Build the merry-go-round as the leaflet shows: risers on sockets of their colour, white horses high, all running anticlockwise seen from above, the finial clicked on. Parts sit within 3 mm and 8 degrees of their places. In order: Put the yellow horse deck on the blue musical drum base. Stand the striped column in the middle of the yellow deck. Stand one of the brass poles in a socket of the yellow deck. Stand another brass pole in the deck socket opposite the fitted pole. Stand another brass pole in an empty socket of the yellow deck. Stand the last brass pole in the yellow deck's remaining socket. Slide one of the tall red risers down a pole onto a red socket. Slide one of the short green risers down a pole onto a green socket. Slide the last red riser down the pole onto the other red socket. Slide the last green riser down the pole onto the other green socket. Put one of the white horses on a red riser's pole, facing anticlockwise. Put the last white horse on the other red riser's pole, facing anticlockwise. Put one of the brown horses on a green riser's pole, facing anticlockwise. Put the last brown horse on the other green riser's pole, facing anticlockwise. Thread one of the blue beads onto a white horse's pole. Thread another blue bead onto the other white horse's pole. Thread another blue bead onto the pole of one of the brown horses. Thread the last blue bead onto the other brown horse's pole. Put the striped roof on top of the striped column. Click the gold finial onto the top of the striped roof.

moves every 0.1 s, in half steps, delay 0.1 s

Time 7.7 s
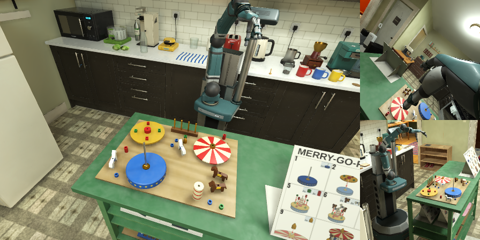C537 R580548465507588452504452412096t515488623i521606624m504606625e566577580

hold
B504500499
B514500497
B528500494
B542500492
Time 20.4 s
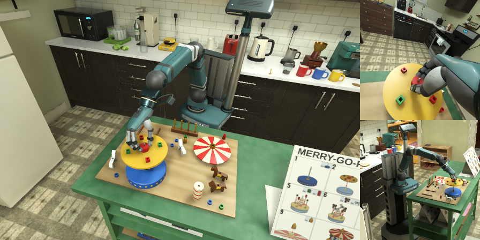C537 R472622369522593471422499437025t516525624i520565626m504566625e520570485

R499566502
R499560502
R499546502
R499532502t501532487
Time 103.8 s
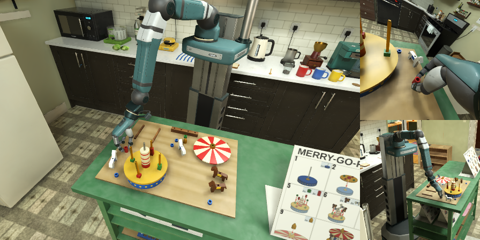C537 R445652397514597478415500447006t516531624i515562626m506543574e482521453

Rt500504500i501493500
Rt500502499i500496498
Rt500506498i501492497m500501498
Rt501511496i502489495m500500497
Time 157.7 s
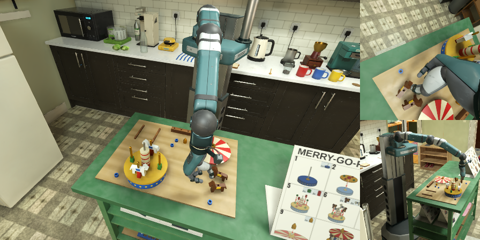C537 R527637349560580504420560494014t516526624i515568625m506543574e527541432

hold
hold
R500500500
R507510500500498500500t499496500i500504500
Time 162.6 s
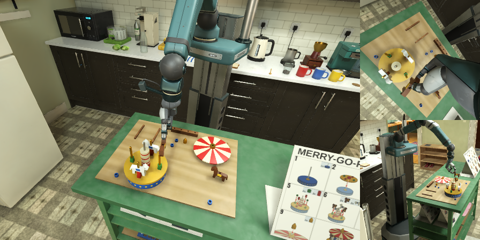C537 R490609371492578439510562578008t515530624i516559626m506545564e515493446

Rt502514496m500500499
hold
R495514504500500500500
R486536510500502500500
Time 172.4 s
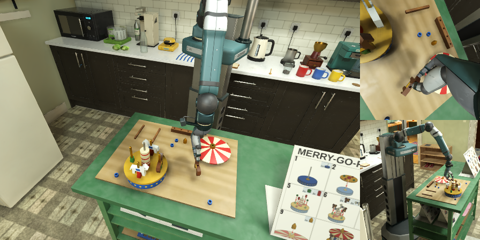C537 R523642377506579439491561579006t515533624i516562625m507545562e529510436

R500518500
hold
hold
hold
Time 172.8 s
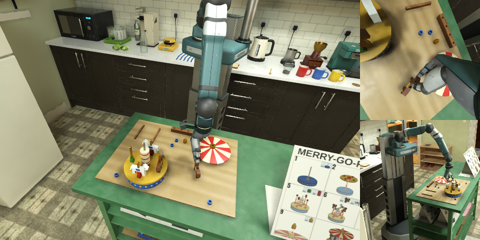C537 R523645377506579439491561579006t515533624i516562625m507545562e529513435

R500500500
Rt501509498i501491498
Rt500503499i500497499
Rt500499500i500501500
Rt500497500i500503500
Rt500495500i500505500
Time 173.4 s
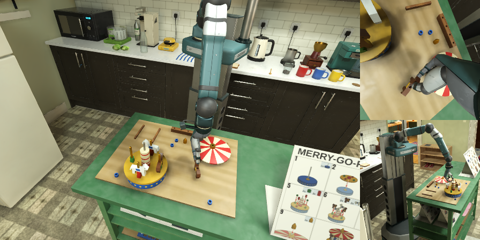C537 R523645377506579439491561579009t515531624i516564625m507545562e529513435

Rt500491500i500509500m500499505
Ri500506500m500499506
Rt500495500m500500506
Rm499500506
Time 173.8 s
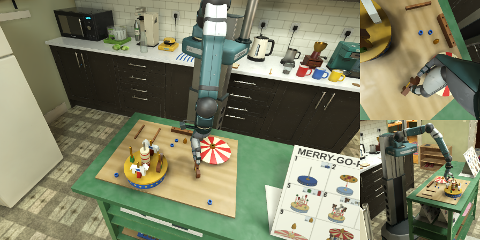C537 R523645377506579439491561579020t515523624i516572625m507544567e529513435

Rm499500506
hold
Rm500500502
Ri499500500m500500501
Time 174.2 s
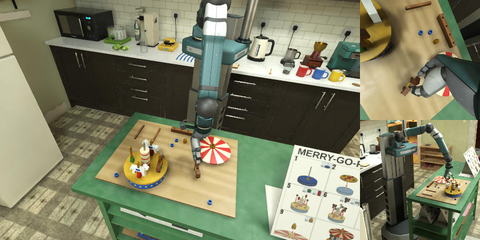C537 R523645377506579439491561579021t515522624i516572625m506544573e529513435

R501496503
R500478517
R499454533
R503436538507500500500
R504436529516498499500
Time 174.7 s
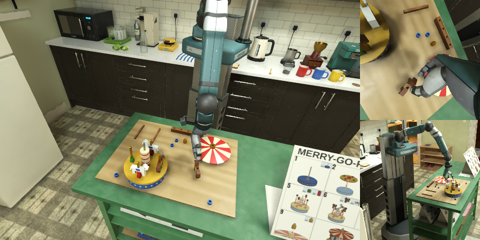C537 R523641380506579439491561579021t515522624i515572625m506544574e529507437

R497472501523498499500
R486510478526498498500
R486522478518500498500
hold
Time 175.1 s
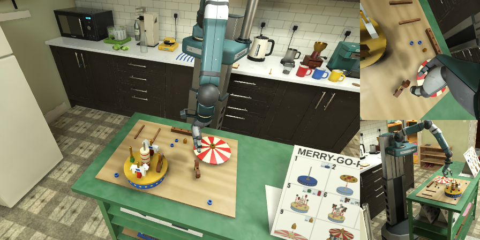C537 R522635382508586450491550586021t515522624i515572625m506544574e529505438

hold
hold
R501500498
hold
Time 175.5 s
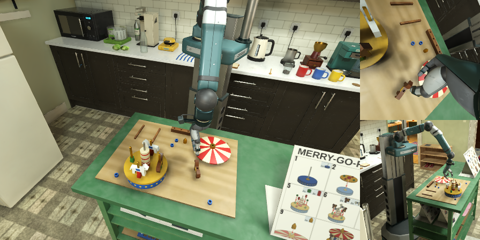C537 R521636381508588453491547588021t515522624i515572625m506544574e528508437

R502512494500498500500
R503532485
R506544477500498500500
R504544476500498500500
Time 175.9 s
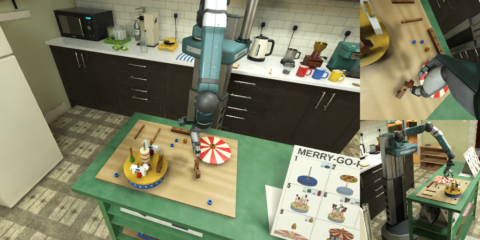C537 R522639379509588453491547588021t515522624i515572625m506544574e528511436

R503528485
R501512496
hold
hold
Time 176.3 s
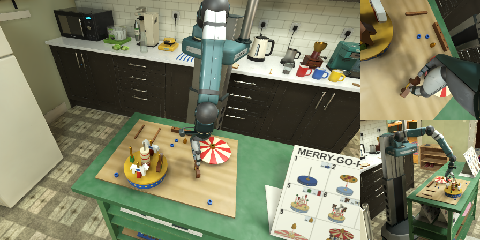C537 R522645376509588454490547588021t515522624i515572625m506544574e529519434

hold
Rt500504500i500496500
R500500500
Rt500504500i500496500
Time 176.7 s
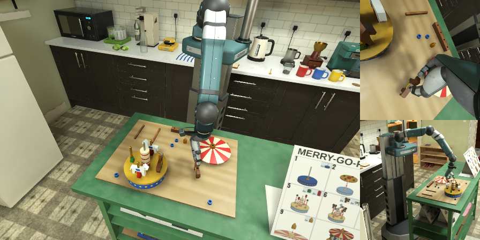C537 R522645376509588453490547587020t515522624i515572625m506544574e529518434

Rt500504500i500496500
Ri500496500
Rt500503500i500496500
Rt500503500i500495500
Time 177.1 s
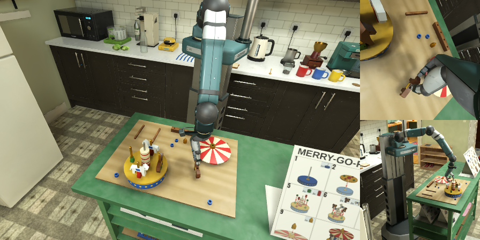C537 R522645376509588453490547587013t515527624i515567625m506544574e529519434

Rt500503500i500495500
Rt500503500i500495500
Rt500502499i500498499
Rt500507498i501493498m500500498
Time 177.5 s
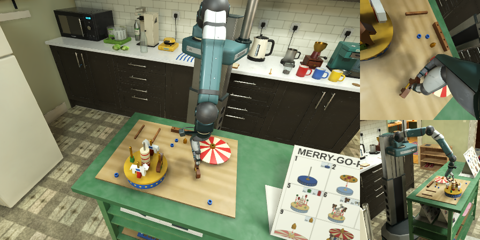C537 R522645376509588453490547587009t515529624i515563626m506544574e529519434

Rt501512497i502489496m500500497
Ri502488496
Rt501513496i502488496m500500497
Rm500500497
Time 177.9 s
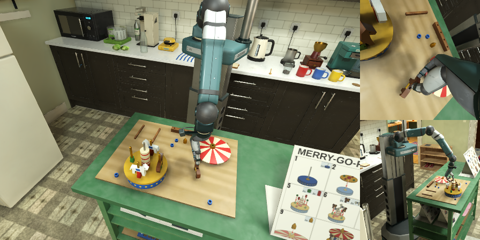C537 R522645376509588453490547587007t515530624i516561625m506544571e529519434

Rm500500497
Rm500500497
R497488501498490499500
R493466500498472496500m500500497
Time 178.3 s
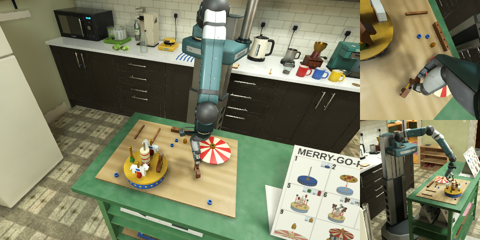C537 R522645376509588453490548587007t515531624i516561625m506544568e529518434

R481444499496452492500
R463430497492434490500t501512497m500500497
R448424494490424490500
R436422490491420492500
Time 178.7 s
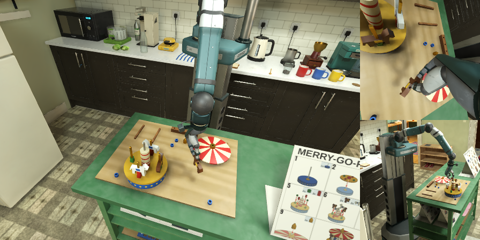C537 R519635376527586456466551579007t515531624i516561625m506544565e525510437

R433422488490420493500m500501498
R434422486492420494500
R433422485491420496500
R430426486491420499500
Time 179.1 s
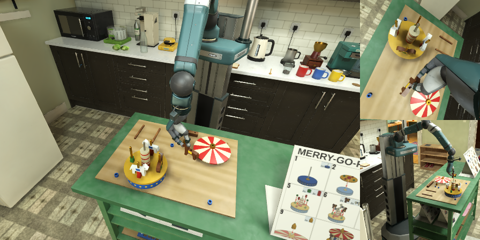C537 R507619374552581473433558546007t515531624i516561625m506545563e517500442

R427432486491420499500
R425436485492420502500
R423440486493420503500
R418444485493420503500
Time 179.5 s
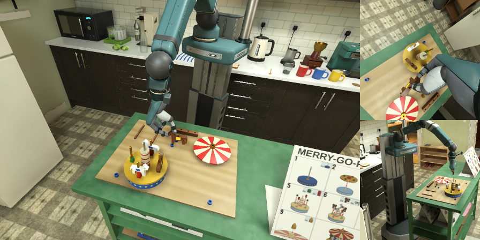C537 R493604372560580501420560500007t515531624i516561625m506545562e509497446

R415448486494418505500
R413452486493418507500
R411454488494420508500
R411454488496420509500
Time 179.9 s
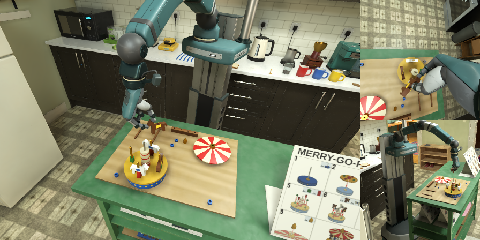C537 R475594371548582529432557453007t515531624i516561625m506545562e502502447

R416456488498422511500
R420460489498424511500
R440470493499442509500
R470486498499470504500
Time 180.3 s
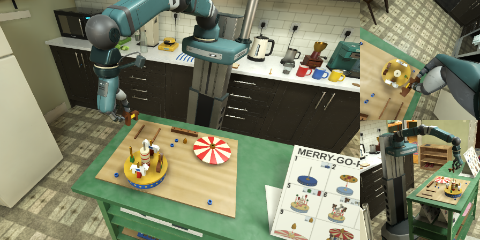C537 R456585369521586547464551422007t515531624i516561625m506545562e495514445

hold
R500498500
R500500500500500500500
hold
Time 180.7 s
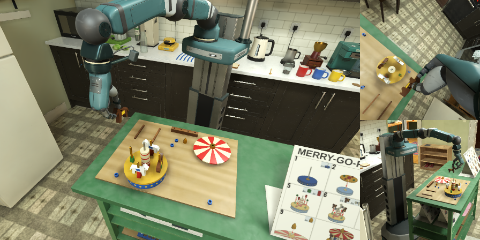C537 R452583369513586549473551418007t515531624i516561625m506545562e494519445

R500500500
R500502500
R500514500e500518500
R500532500e500536500
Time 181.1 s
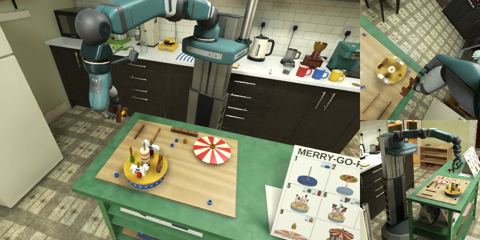C537 R452583368513586549473551418007t515531624i516561625m506545562e494519445

R500548500e500548500
R500556500e500550500
R500558500e500550500
R500550500e500548500
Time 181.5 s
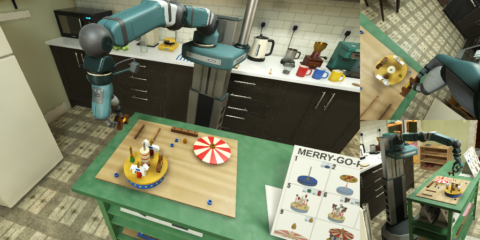C537 R452592368513586549473551418007t515531624i516561625m506545562e494528445

R500544500e500544500
R502542501e500542500
R502542501e500544500
R500534500t502513497e500544500
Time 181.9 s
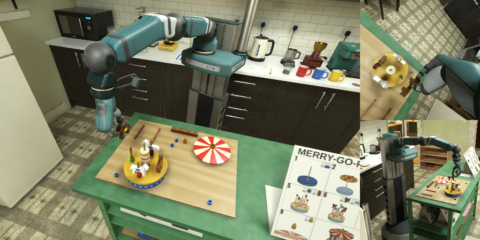C537 R452602368513586549473551418007t515531624i516561625m506545562e494537445

R499520502e498528499
hold
hold
R500500500
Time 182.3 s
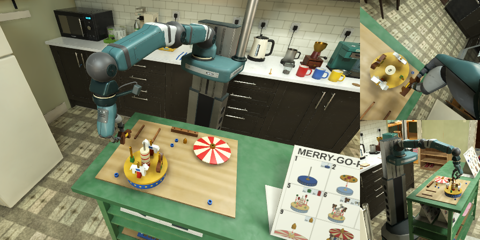C537 R452606369513586549473551418007t516531624i516561625m506545562e494543445

hold
hold
R507518497500498500500
R519544494500492500500
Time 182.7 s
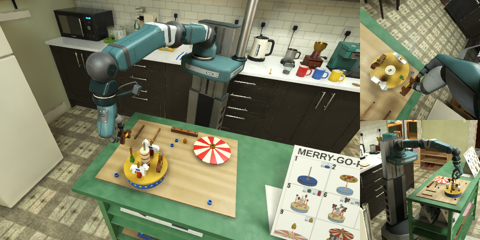C537 R452607368513586549473551418007t516531624i516561625m506545562e494543445

R523554491503490499500
R519542494
R509528497500496500500
R503516499
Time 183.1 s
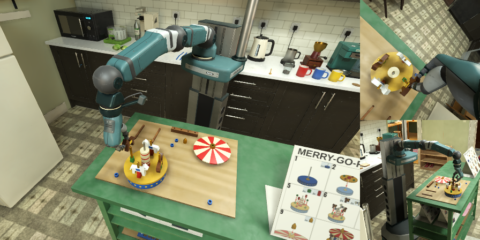C537 R456615367511586551478552417007t516531624i516561625m506545562e495546443

R500514500
R500512500
R500512500
R499512502
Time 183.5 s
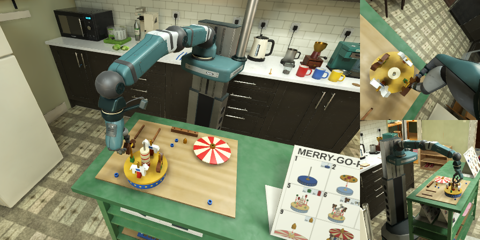C537 R456618367510586550478551417007t516531624i516561625m506545562e495547443

hold
R498504499
hold
R500500500
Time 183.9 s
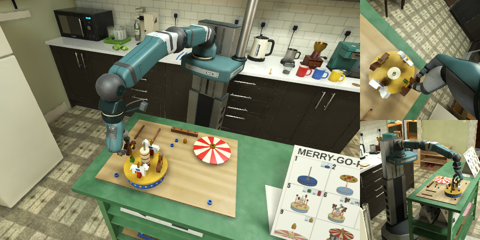C537 R456620367510586550478551417007t516531624i516561625m506545562e495547443

hold
hold
R500508500
R500520500
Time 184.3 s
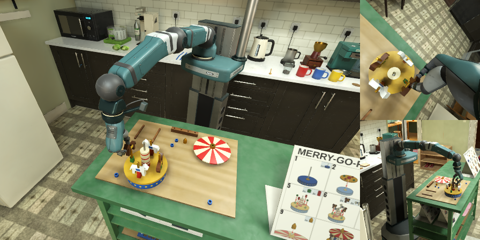C537 R456620367510586550478551417007t516531624i516561625m506545562e495547443

R502536501
R502550501
R500552500
R498540499
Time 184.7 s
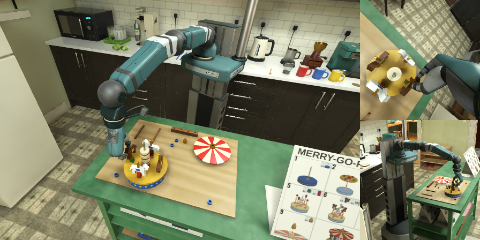C537 R456627367510586551478551417007t516531624i516561625m506545562e495551443

R500524500
hold
hold
R500500500
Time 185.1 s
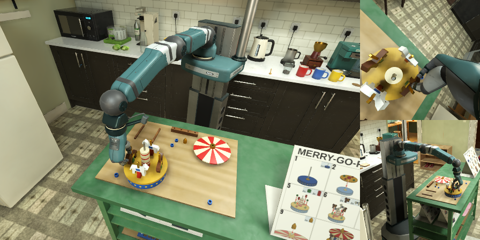C537 R456632367510586551478551417007t516531624i516561625m506545562e495555442

Rt501512496i502490497
Rt500506498i500495499
Rt500499500i499500500
Rt500497500i500502500
